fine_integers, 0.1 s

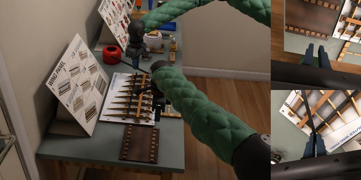R 913 -105 75, 0 0 -100, 36 93 0, 6. L 699 269 117, 0 0 -100, 21 -98 0, 14. Camera 535 1076 878, 24 -75 -61, -95 -32 2
91290,-10522,7501,5684,30895,-3,582,69912,26897,11695,31232,3289,57,1383

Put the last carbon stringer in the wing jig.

89429,-8093,7551,8354,30289,-21,0,69899,26902,11700,31230,3308,56,1383
